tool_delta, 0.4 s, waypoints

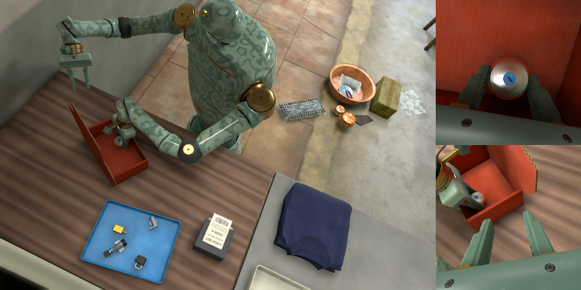R -357 1024 778, 21 66 -72, -96 1 -27, 39. L -205 1198 649, -19 97 -14, -58 0 82, 50. Base. Camera 1226, 15 86 48, 98 -18 0

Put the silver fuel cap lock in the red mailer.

R500500500 L500499499500500500512 B500500500
